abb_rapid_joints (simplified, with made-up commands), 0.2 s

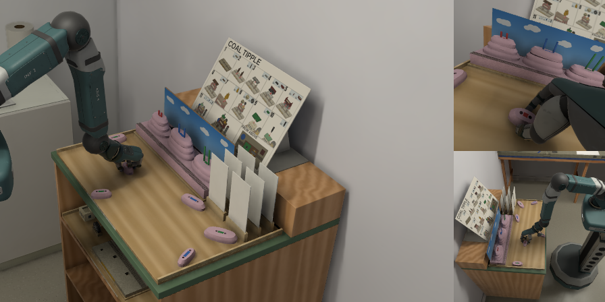R joints -23 62 114 -41 37, 537 237 25, 6 42 -91, 99 -10 2, 14, tips 14 26 124, 15 66 125, 7 44 69. Torso joints 807. Camera -8 -1338 1161, 42 73 -54, 89 -46 7
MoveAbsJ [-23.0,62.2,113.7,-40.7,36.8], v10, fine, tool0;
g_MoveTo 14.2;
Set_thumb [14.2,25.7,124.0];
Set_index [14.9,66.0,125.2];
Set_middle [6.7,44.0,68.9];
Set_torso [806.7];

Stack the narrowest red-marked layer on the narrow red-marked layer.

MoveAbsJ [-22.9,62.6,113.6,-41.3,37.2], v20, fine, tool0;
g_MoveTo 0.0;
Set_thumb [16.7,35.9,121.9];
Set_index [16.3,55.0,122.3];
Set_middle [6.7,44.0,66.8];
